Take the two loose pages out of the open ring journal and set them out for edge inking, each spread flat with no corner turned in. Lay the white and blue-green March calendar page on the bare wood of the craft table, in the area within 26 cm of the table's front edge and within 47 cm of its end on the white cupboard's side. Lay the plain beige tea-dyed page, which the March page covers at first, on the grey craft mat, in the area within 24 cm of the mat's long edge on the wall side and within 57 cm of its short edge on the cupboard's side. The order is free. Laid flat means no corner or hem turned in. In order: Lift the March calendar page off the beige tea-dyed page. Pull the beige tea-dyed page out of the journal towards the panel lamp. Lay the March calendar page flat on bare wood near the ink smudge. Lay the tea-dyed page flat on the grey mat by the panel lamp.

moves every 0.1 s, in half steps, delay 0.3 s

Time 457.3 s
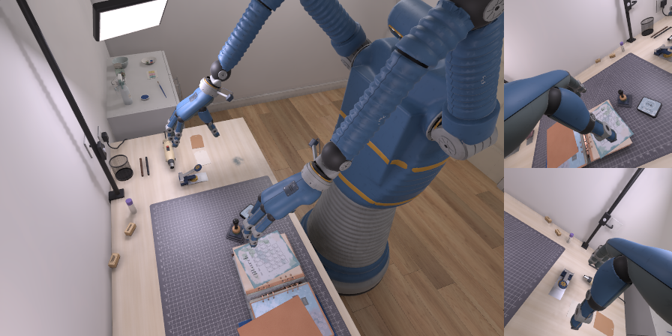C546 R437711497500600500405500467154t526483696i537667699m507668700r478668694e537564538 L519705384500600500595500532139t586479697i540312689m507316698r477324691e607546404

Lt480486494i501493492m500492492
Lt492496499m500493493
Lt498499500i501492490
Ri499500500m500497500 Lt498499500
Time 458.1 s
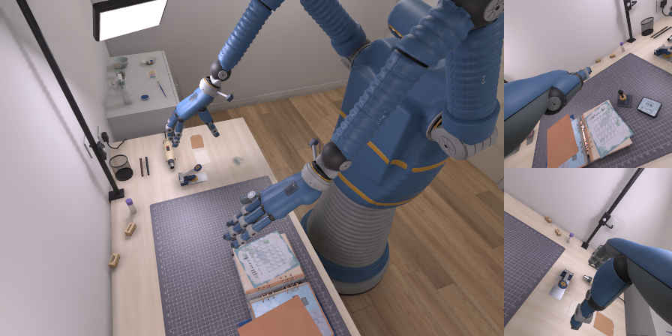C546 R437711498500600500405500467154t526483696i537667699m507667700r478668694e537564538 L519705384500600500595500532044t593336620i546276660m508255663r470269655e608545404

Rm503474452r504463426
Rm501494481 Lt499499500
Rm500498490r500500488
Rm500500493
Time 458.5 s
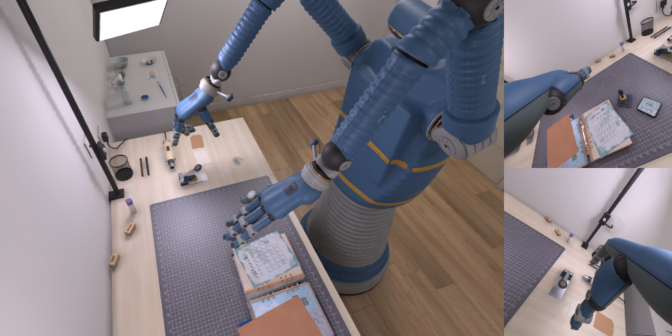C546 R437711498500600500405500468113t526482696i528667697m509576645r480571648e537564538 L519705384500600500595500532044t593335619i546275660m508255662r470269655e608545404

hold
hold
hold
hold
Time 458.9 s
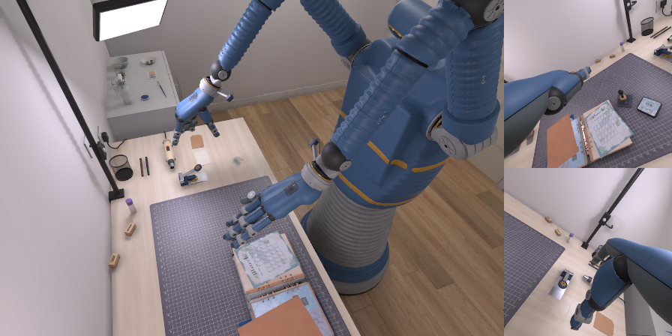C546 R437711498500600500405500467110t526482696i527667697m510570622r481564607e537564538 L519705384500600500595500532043t593335619i546275660m508255663r470269655e608545404

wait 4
R524500484497494506500t500508502i500484502 L513508493498504500500
R545504468495490512500t500511502i500481502 L521518486498510500500
R569510451492484517500t500510501i500484501 L530530479496514500500
R578510441490482519500t500512500i500488500 L531532473496516500500
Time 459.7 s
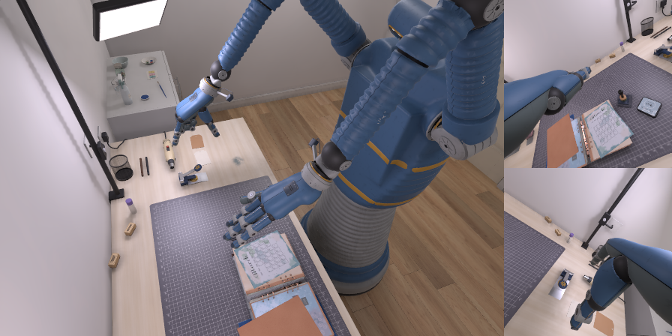C546 R437711498500600500405500467111t526482696i527667697m511570620r481564606e537564538 L519705384500600500595500532043t593335619i546275660m508255663r470269655e608545404

R585514434488478519500t500510500i500487500 L535538473496516498500
R589518433486478519500t500511500i500487500 L535538473496518498500
R594522429484476519500t500511500i500487500 L535540473494518499500
R598524427482474518500t500511500i500488500 L535540471494518499500
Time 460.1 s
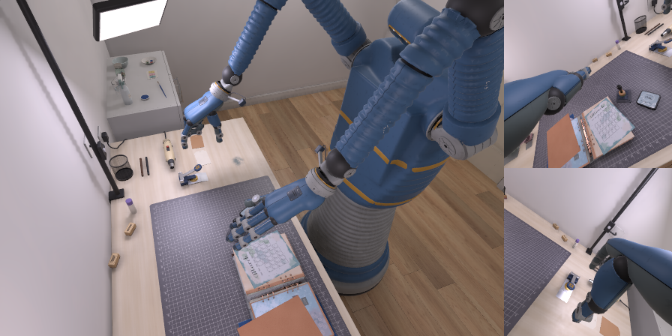C546 R446712490491599496409490460087t527496698i527646700m511570620r481564606e539562539 L523709381500600497597500525043t593335619i546275660m508255662r470269655e607547396

R600524426480474518500t500510500i500488500 L537542472494518499500
R600524428480474518500t500510500i500488500 L537544472494518499500
R598526427480474516500t500510500i500488500 L537544474494518499500
R594526429480476514500t500510500i501489500 L537544472494518499500
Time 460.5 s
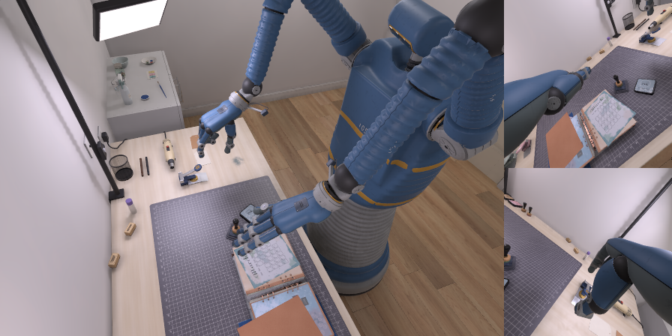C546 R461716478478597486417474450064t527510698i527629700m511570620r481564606e537563541 L529717375500600494599501514043t593335619i546275660m508255662r470269655e607551384

R587528434479476512500t500510500i501489500 L537544474494518497500
R583526436479478512500t500511500i501489500 L537544474494518499500
R576526443481478510500t500512500i500496500 L537546474494518499500
R574526443481480510500t500513500i500495500 L535544475494516499500
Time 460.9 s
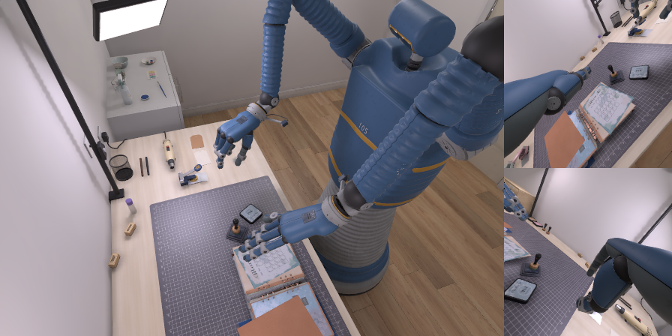C546 R477720465470591472430459442044t527522698i527614700m511570620r481564606e530571539 L535725370499600491600501502043t593335619i546275660m508255662r470269655e607557371

R574526445481480510500t500514500 L535544475494516499500
R578528445481482508500t500504499i500496499m500500499 L530542479494514499500
R578526445481482508500t501513497i502485497m500500496r500501497 L528540481496514500500
R578528445481482508500t500501500i499500500m500499500r500501500 L526540482496512500500
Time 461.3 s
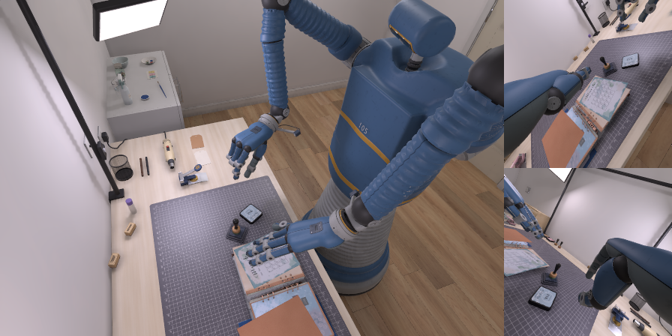C546 R490724453467585458441447440026t527536698i528606700m511570620r481564606e522584535 L541733365498599487599501490043t593335619i546275660m508255662r470269655e608564360

R576528445481480508500t500511498i501493498m500500498r500500498 L524538484496512500500
R574528445483482508500t499497502i499508502m500500502r500500502 L521536486496510502500
R569528449483482506500t499499501 L519534488496508500500
R565528450483484506500r500500502 L517532490498506500500
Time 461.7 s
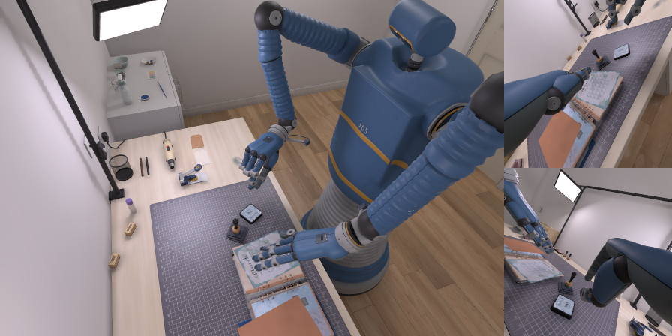C546 R504728443467577446450437440008t527548697i529595698m511570617r481565605e516598528 L546741361497599485598500481043t593335619i546275660m508255662r470269655e608571352

R561528456483484506500 L513530495498504500500
R554528459483486506500 L506526497
R548528465483486504500 L504522500498502500500
R539528470484488502500 L502520502
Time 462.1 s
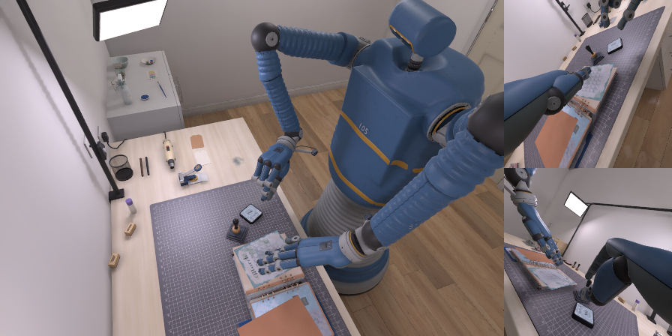C546 R516733432469570436460429442013t526547698i529602700m511570619r481565606e513613520 L549748358496598483597500475043t593335619i546275660m508255662r470269655e607577347

R531528475484488502500 L502520504
R522526478486490503500 L502520502
R514528483485492505500 L502516502
R505528488486494503500 L502516502
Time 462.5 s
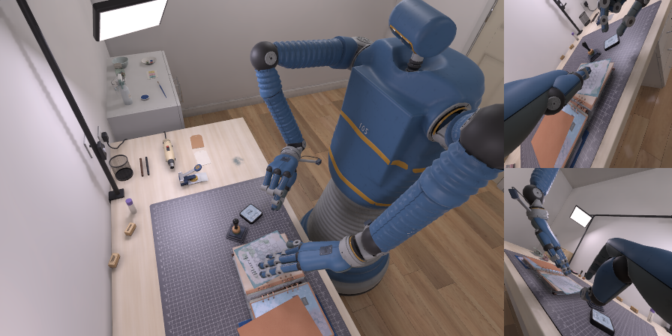C546 R525737425472562427467422446014t526547698i529602700m511570619r481565607e512627514 L550753357495598483596500474043t593335619i546275660m508255662r470269655e605581345

R501530492486494503500 L502512502
R497530494488496503500 L500512502
R497528494490496501500 L500510502
R497526494492498501500 L502512502
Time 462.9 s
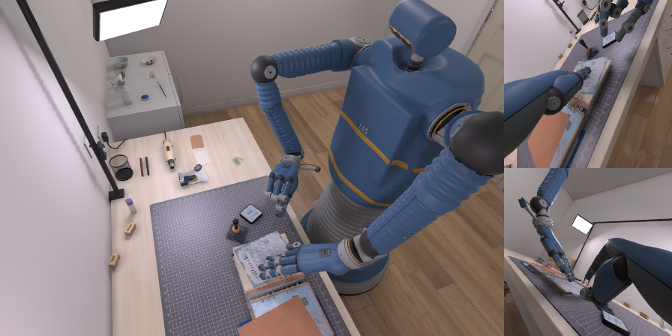C546 R528742421475555420472417452014t526547698i529602700m511570619r481565607e512639511 L550757357496598482596500474043t593335619i546275660m508255662r470269655e602584345

R498522496 L502510502
R500520496 L504510502i500500499
R500518496 L502510502i501499498
R498516498 Li501500498
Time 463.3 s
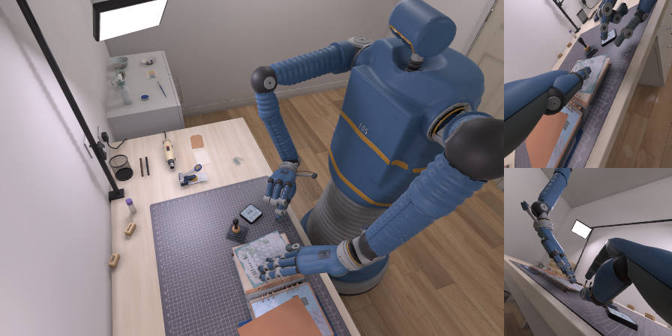C546 R527747419477548416474413457014t526547698i529602700m511570619r481565607e513648511 L550759357495598482596500474044t593335619i546275659m508255662r470269655e601587344

R500512500 L504508502i502495492
R500508502 Li502495492
Li503493489
L502500502i503494489
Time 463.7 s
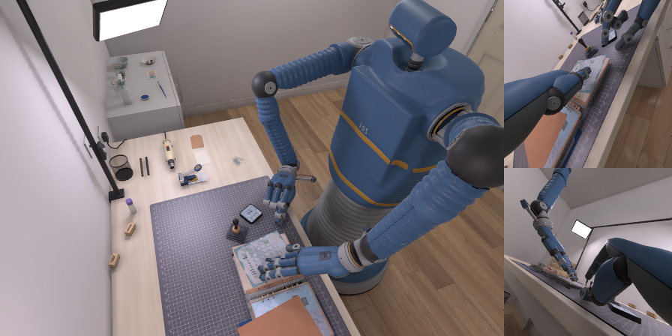C546 R527751418477548415474413458014t526547698i529602700m511570619r481565607e513653510 L550761357493598483596503473044t593335619i546274659m508255662r470269655e602589341

Rt500496501 Li503492487
Rt500495501
Rt499494501 Li499503504m500502502
Li498504507
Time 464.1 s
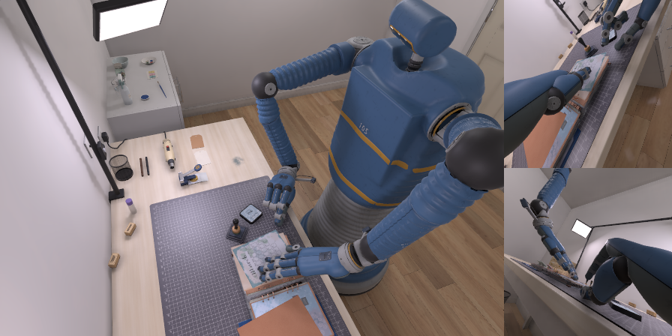C546 R527752418477548415474413458010t527550697i529602700m511570619r481565607e513654510 L550762357493598483596502474047t593335619i547269652m508254661r470269655e601590341

R500502500t499501501i500495500 Li498505507m501502503
R497502494t499503501 Li499503505m501503504
R491502485t499503500i500494500 L502498502
R488500477 L502496502
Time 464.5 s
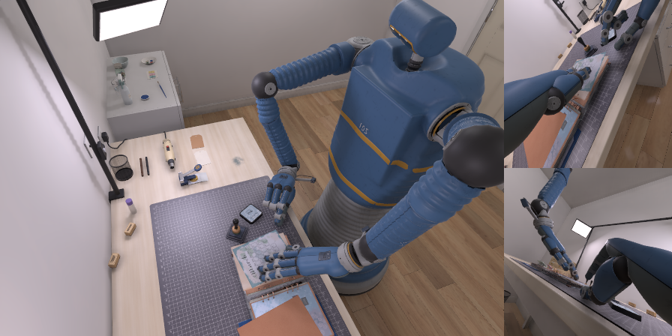C546 R527752418477548416474413458011t527550698i529602700m511570619r481565607e513653510 L550761357494598483596502474048t593335619i548268649m507254660r470269655e601590342

R486500475t500504499i501494499m500500498r500500497 Li500501501m501504504
R488500475t500507498i501492497m500499495r500500495
R488498475500502500500t500508498i501492497m500499495
R490496477t501506499m500500495r500500495 Lm500503504
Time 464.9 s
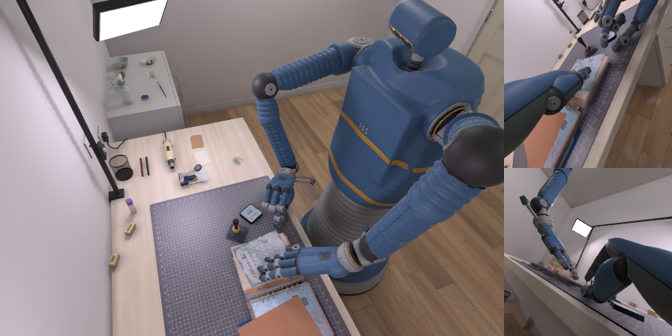C546 R525753415477548415474413458004t526554698i529597700m511570619r481565607e514654509 L550761357494598483596502474046t593335619i547270654m508254661r470269655e601589342

R490496477m500500495r500500495
R492498479t500494502i499507503m500500505r500500505
R494498479t499497501i499504502m500500505r500500505
R494496483t500501500i500500501m500501499r500501499
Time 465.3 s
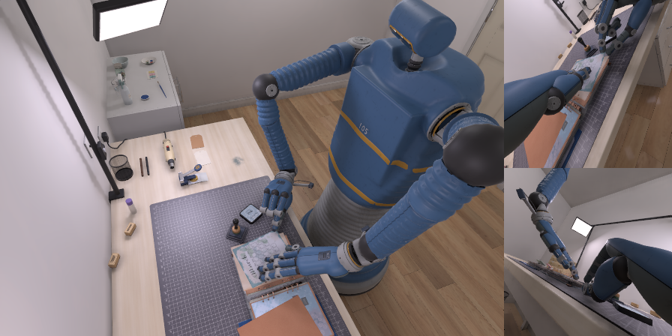C546 R523753410476548415474413458000t527562696i530588697m511570614r481565601e514654508 L549761357494598483596501474046t593335619i547271654m508255662r470269655e601589343

R497496490t500502501i500498501m500501503r500500503
Rt500502501i500498501
R502496502t499502501i500497501
R503496506t500504500i501494500r500500501 Lm501503503
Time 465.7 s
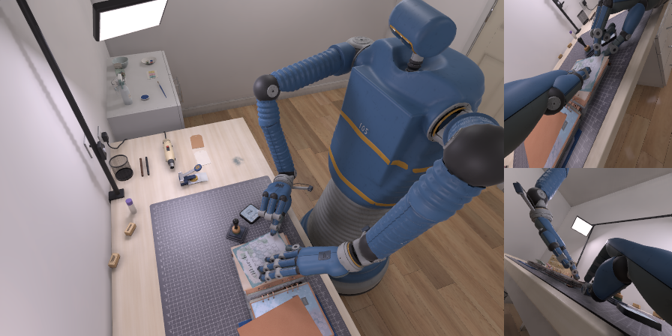C546 R521754406476548416474413458000t527559697i530591699m511570616r481565603e515654506 L550761357494598483596502473046t593335619i547271654m508255662r470269655e601589342

R505496509t500505500i501494500
Rt500505500i501493499
R503498506t500505500
Rt500507499i500496499 L502492502
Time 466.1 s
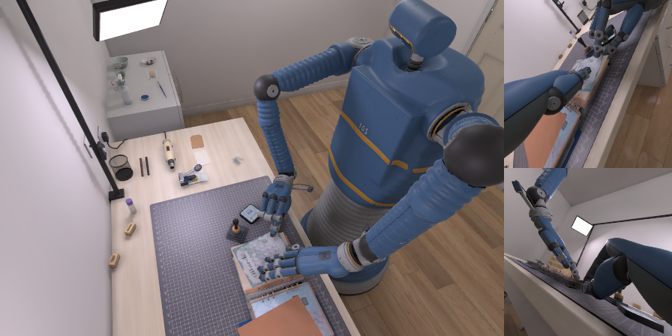C546 R521753406476548416474413458000t526562698i530588701m511570620r481565607e515654506 L550761357494598483596502473046t593335619i547271654m508255662r470269655e601589342

R502494504t500506498i501492498m500500499r500500499 L502486502
R501488508502500500500t501510497i502488497m500500495r500501496 L502476502
R501480510504500498500t501512496i502485495m500499495r500500495 L502470500
R501472514506498499500m500499495r500500495 L502464498m499499499
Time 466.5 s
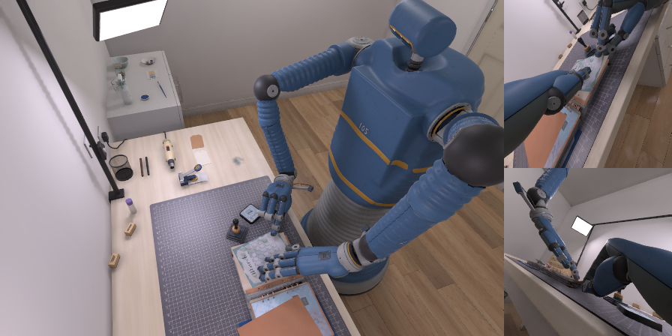C546 R522754406476548416474413458000t526563699i530587701m511570620r481564607e515654506 L550761357494598483596501473046t593335619i547271654m508255662r470269655e601589343

R501462512508498497500i502487496m500500495r500500495 L502464496m499498498
R499452506513498495500i502488496m500500495r500501495 L505468492m499498497
R500440500515498493500m500500495r500501496 L505470488
R498426496517496494500m500500495r500501496 L508472483m500499499
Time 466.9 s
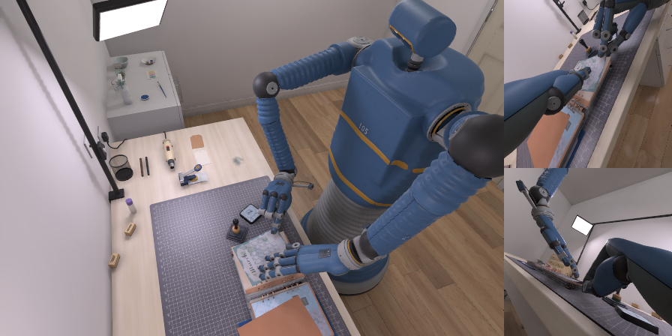C546 R522751408476550417473414456000t527562699i530584700m511570615r481565602e514650507 L550757357495598483596500474044t593335619i547271654m508258665r470269655e603584344

R500414496519496494500m500500495r500501496 L508472481
R499404494521496494500m500500495r500501496 L510474479
R501398494521496492500m500501496r500501496 L510476481
R498392496521496492500m500501497r500502497 L510480485
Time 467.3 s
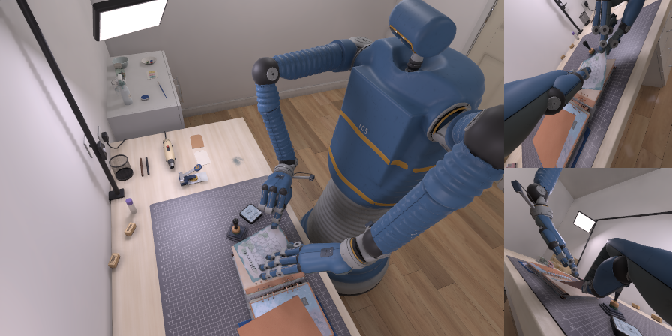C546 R521743408479558421471419449000t526561699i531583700m511570608r481566596e514635508 L550752355495598482596500474045t593335619i547271654m508256662r470269655e608580344

R498388498521496492500m500502498 L507486491
R498382498521496492500 L506492497
R500380498521496492500m500501499 L508494503
R500386498519498494500 L511496509
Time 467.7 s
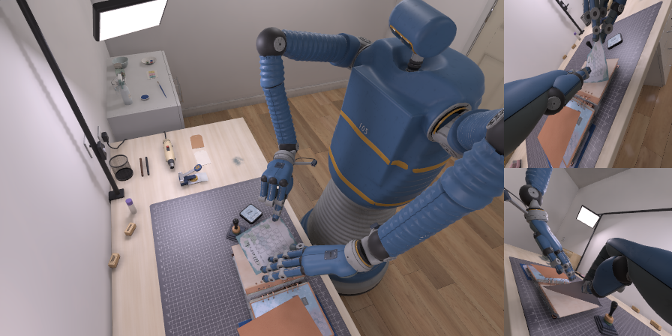C546 R521727407483568429468428438000t526561699i531583700m511571603r481568591e519608510 L552748351495598483596500473046t593335619i547271654m508255662r470269655e614577342

R500398502517498496500 L517498514
R497418512512498497500 L520500516
R489432525508498499500 L522502518
R483444545504498498500 L522500518
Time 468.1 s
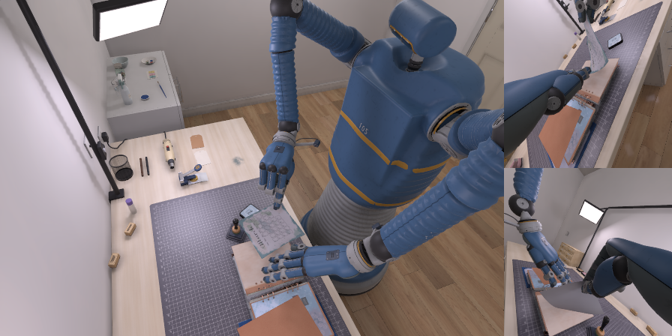C546 R521707407488578438466438429000t526561699i531583700m511572601r481569590e531580517 L553747351496598483596500474046t593335619i547271654m508255662r470269655e615576342

R478450560502498498500 L522500520500498500500
R475456570502500498500 L520500518
R475460570502500498500 L519500516
R482472559 L515500514
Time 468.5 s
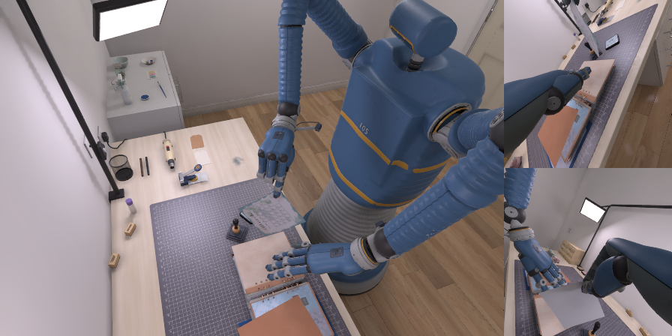C546 R520695410490582444466444424000t526561699i531583700m511572601r481569590e539565526 L557748353495598483596500474046t593335619i547271654m508255662r470269655e614576343

R485480545 L511500509
R493490525
L504498502
R502496504502500500500
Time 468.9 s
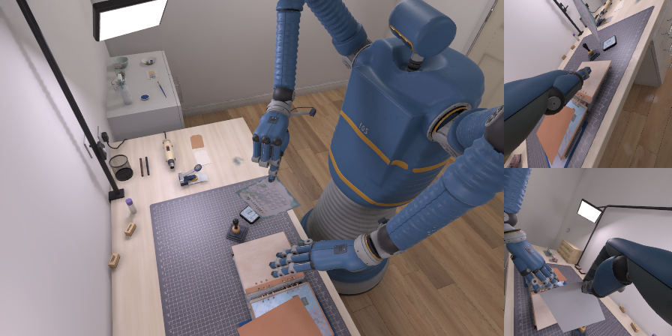C546 R516688422491583445466445424000t526561699i531583700m511572601r481569590e540560540 L560748356495598482597500475046t593335619i547271654m508255662r470269655e613577343

hold
hold
hold
hold
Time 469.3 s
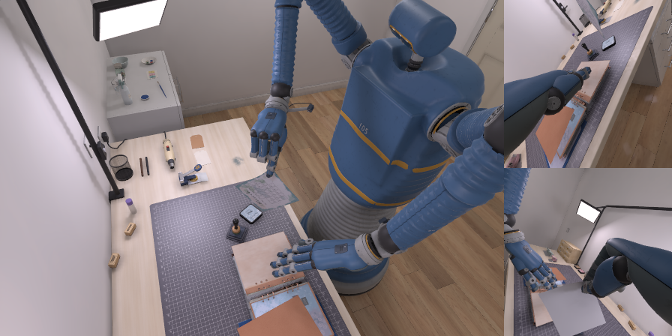C546 R515687425491583445466446424000t526561699i531583700m511572601r481569590e540560544 L560749356495598482597500475046t593335619i547271654m508255662r470269655e613577343

L502494504
R504496504
L504492504
L502494504
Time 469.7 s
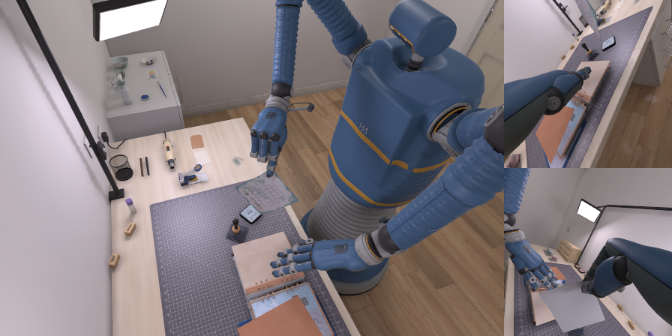C546 R515687425491583445466446423000t526561699i531583700m511572601r481569590e540559544 L560749356495598483597500475046t593335619i547271654m508255662r470269655e613577343

R502496504
hold
hold
hold
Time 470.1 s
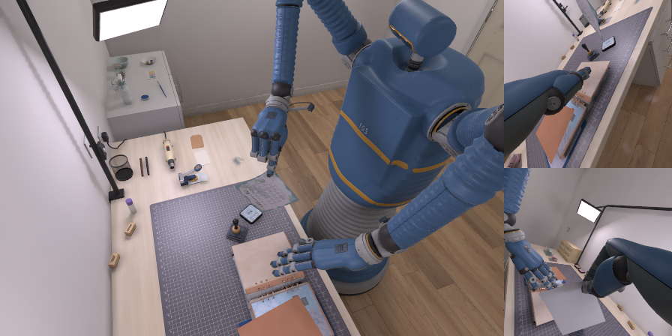C546 R515687425491583445466446423000t526561699i531583700m511572601r481569590e541559544 L561748357495598482597500475046t593335619i547271654m508255662r470269655e613576344

hold
hold
hold
hold
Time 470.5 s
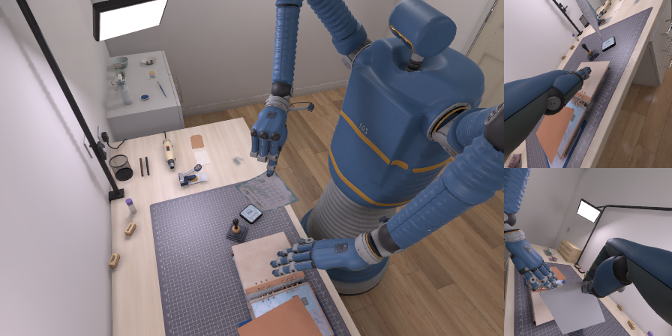C546 R515687425491583445466446423000t526561699i531583700m511572601r481569590e541559544 L560748357495598482597500475046t593335619i547271654m508255662r470269655e613576344

hold
hold
hold
hold
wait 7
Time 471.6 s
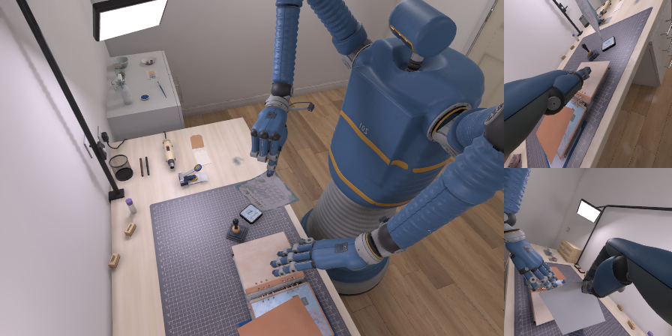C546 R515687425491583445466446423000t526561699i531583700m511572601r481569590e541559545 L560748357495598483597500475046t593335619i547271654m508255662r470269655e613576344

hold
hold
hold
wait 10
R485498531 L507504515e493514493
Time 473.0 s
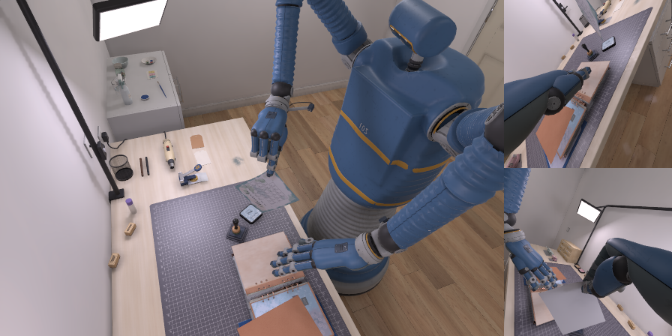C546 R515687425491583445466446423000t526561699i531583700m511572601r481569590e541559544 L560748357495598483597500475046t593335619i547271654m508255662r470269655e613576344

R470498559500502500500 L513512527e478520498
R453498588498504500500 L520520542
R452498598498506500500 L519522548
R447498603498506500500 L520524546
R449500607500506500500 L520526544
R447498611500506500500 L519526536
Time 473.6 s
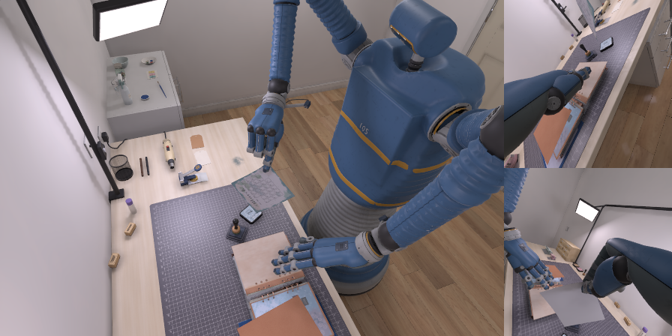C546 R511687433490583445465446424000t526561699i531583700m511572601r481569590e539560553 L562750360495598483597500475046t593335619i547271654m508255662r470269655e610578344

R446500615500506500500 L517526532
R444500619498506500500 L512524521
R443502623498506500500e510536622 L507520513
R443500625498508500500e518536620 L501518506
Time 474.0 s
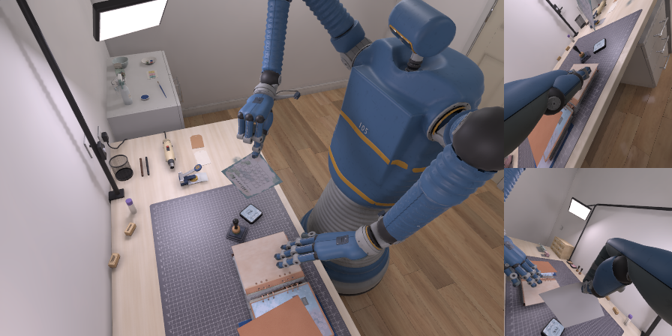C546 R501687451488582445463445426000t526561699i531583700m511572601r481569590e537563572 L565755368495598482597500475046t593335619i547271654m508255662r470269655e602583345

R445500627e525536613 L500516502
R445500625500508500500 L500512500
R445502625498506500500 L500506500
R445502623498508502500 L494502499
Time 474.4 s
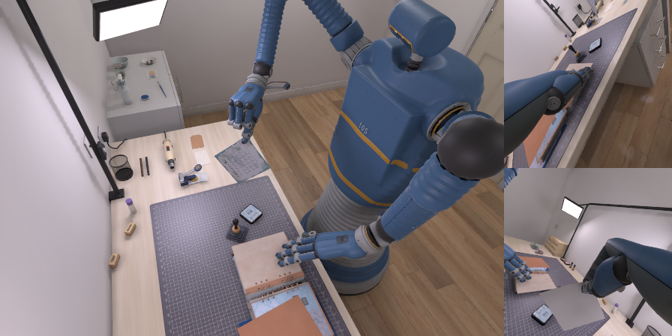C546 R491688472486581443460443428000t526561699i531583700m511572601r481569590e539569595 L566759370495598482597500475046t593335619i547271654m508255662r470269655e598589345

R448504621498506502500 L484500496
R450502618500506502500 L473500491
R452504614500506500500 L465500486m500501502
R455504608498506502500 L459500484m500502502
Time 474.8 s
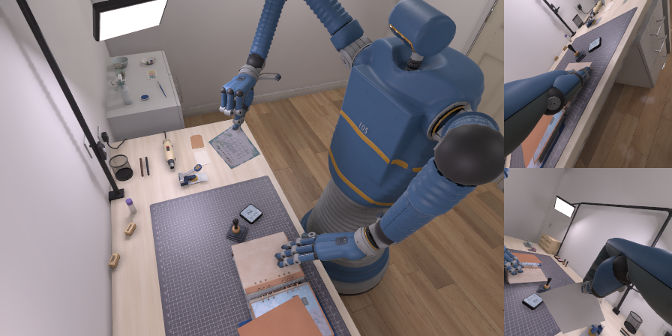C546 R481688493483580442458441431000t526561700i531583700m511572601r481569590e546575614 L566761370494598483597501475046t593335619i547271654m508254661r470269655e598591343

R458504602498506502500e508512519 L457500484i500501501
R462504597498504502500e504514517 L455498483m500502501
R465504591500504502500e501514512 L455498483m500502502
R470504583498502502500e497514510 L452498481
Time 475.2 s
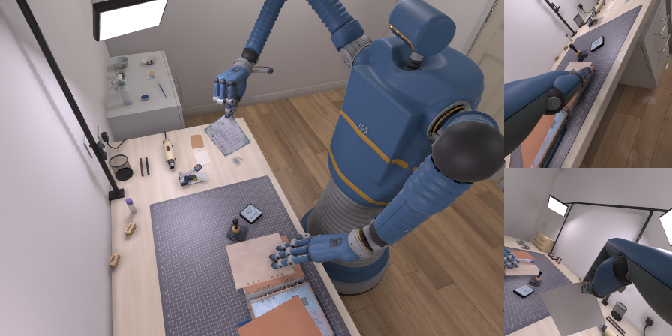C546 R472689514480578441457439434000t526561700i531583700m511572601r481569590e551577622 L560761369494598483597501474047t593335619i547271654m508254661r470269655e597590344

R477506574498502502500e493518509 L446500479m501503504
R489514569496502502500e494526518 L442500478m501502503
R504528565496502504500e497536528 L442500478
R523550567496502504500e500552540 L444500478
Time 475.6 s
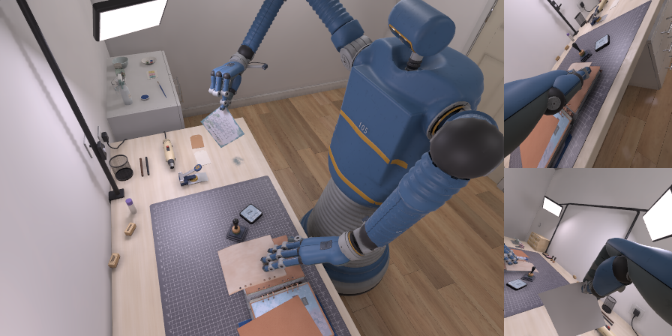C546 R466690530478576439456437436000t526561700i531583700m511572601r481569590e552580626 L552761366494598483597501474046t593335619i547271654m508255661r470269655e596590346

R540566566493502505500 L446500481
R548580565491502505500 L452500481m500503503
R550586563491502505500 L459500484m500503504
R544592561491502505500e499596550 L471498487
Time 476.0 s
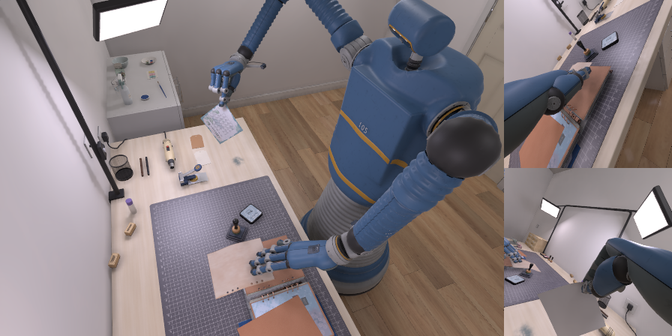C546 R465695542476574437457434438000t526561700i531583700m511572601r481569590e553585631 L541761363494598483597501474046t593335619i547271654m508255662r470269655e595590346

R540594558491502505500e501604550 L481498490
R537598556489500505500e503618551 L491490493m499503503
R535600556489500505500e513626552 L494482495m499502502
R531602551489502505500 L498474496m499502502
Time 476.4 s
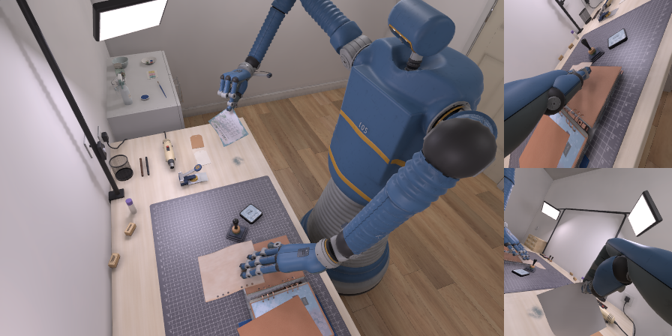C546 R473710553472570434459429443000t526561700i531583700m511572601r481569590e555599641 L533761360494598483597501474046t593335619i547271654m508255662r470269655e594591347

R528594545489502505500 L498472498m500500499
R521570532492504503500 L500478500m500499498
R516544522 L502488504500496500500m500498498
R511526511498502502500e536562524 L502494504
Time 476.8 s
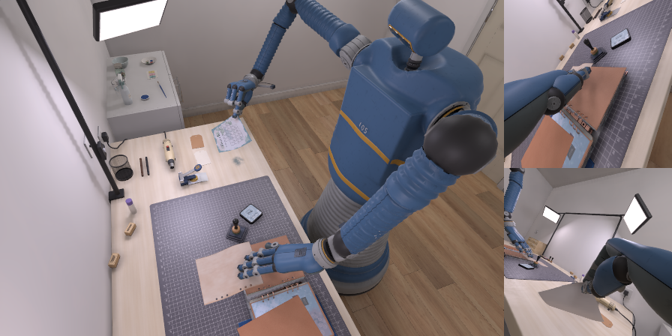C546 R478728563470564429461424448000t526560700i531582700m511572601r481569590e557621650 L531759359495598483597500474044t593335619i547271654m507257665r470269655e595589348

R509520507e546566525 L502496504500494500500
R509520511498502502500e567582531 L502496504
R511516515498502502500e591600537 L501494508500494500500
R511520515496502504500e609626531 L501494508500494500500
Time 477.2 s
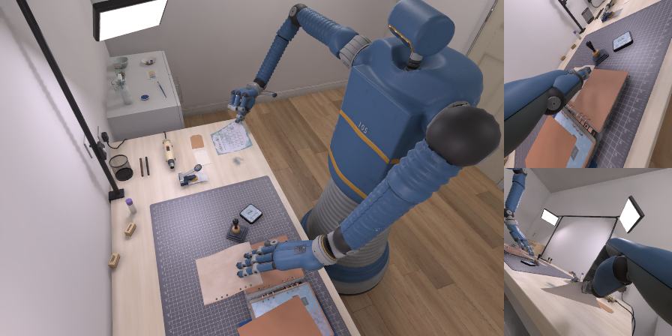C546 R481738567468559426463420452000t526560700i531582700m511572601r481569590e563637656 L531756360495598482597500476045t593335619i547271654m507255663r470269655e595586350

R512532517496504504500e610640521 L500492518500486500500
R512544519493504505500 L499490530500478500500
R513550515492504503500 L495488546500466500500
R511546513494502503500e520576486 L494490556498460498500
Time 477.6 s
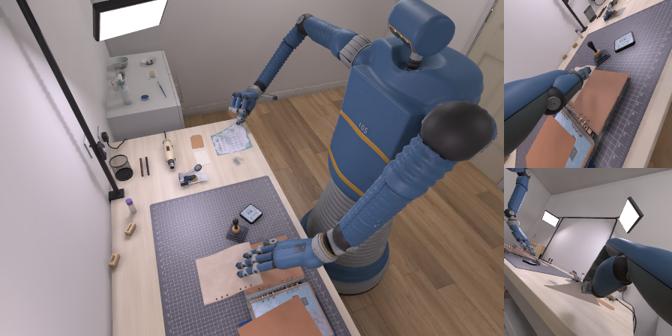C546 R482743569468558425464419454000t526560700i531582700m511572601r481569590e576652661 L531756361496598482598500479045t593335619i547271654m507255663r470269655e593585352

R509534509496502502500e505552486 L494490562498456498500
R508522505498502502500e499532490 L494492562498456498500
R506512503 L496492556498460500500
L497494548498466500500
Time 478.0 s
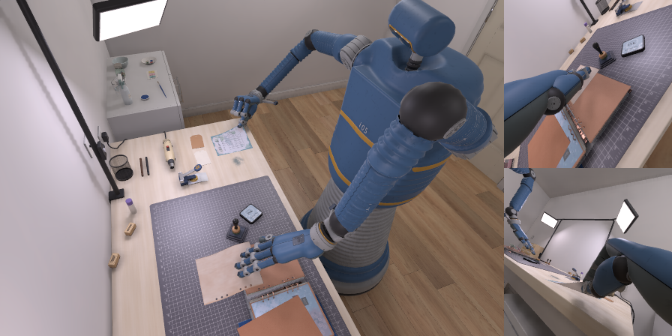C546 R483751572466554423465416458000t526560700i531582700m511572601r481569590e587671662 L530754367499598483600501498045t593335619i547271654m507255663r470269655e584582366

L501494534500478500500
R504496498 L500496520500488498500
L501498508500496498500
hold
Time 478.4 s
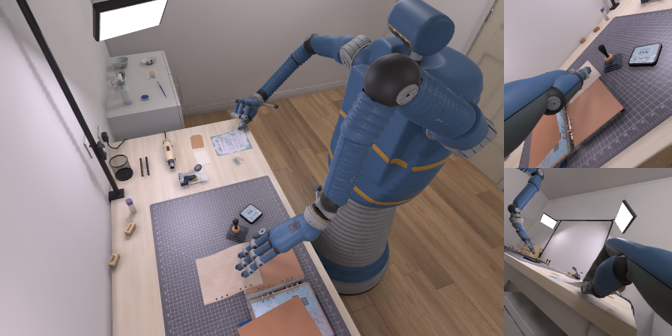C546 R484755573465552422465415459000t527560700i531582700m511572601r481569590e587675660 L529753377504598482597501524045t593335619i547271654m507255663r470269655e573580390

hold
Rt500513496i501492498
Rt500511497i501495499m500499502r500500502
Rm500499504r500499503
